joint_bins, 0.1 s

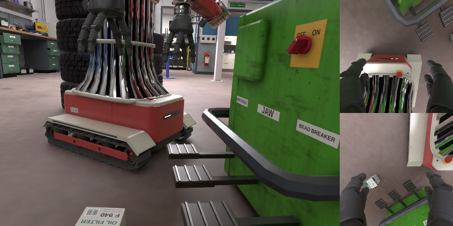R joints -22 65 -12 142 32 -76 -38, 231 -324 417, 0 0 -100, 0 100 0, 126, tips 18 -74 147, 18 74 147, -18 74 147, -18 -74 147. L joints 59 10 -89 110 -142 98 5, 322 -53 401, 0 0 -100, 0 -100 0, 126, tips 18 74 147, 18 -74 147, -18 -74 147, -18 74 147. Torso joints 133. Camera 712 -806 393, -48 85 -22, 87 50 4

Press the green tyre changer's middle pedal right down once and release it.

129 128 128 128 128 128 128 255 128 131 129 128 126 129 128 126 129 128 130 129 128 128 128 128 128 128 128 255 128 128 128 128 128 128 128 128 128 128 128 128 128
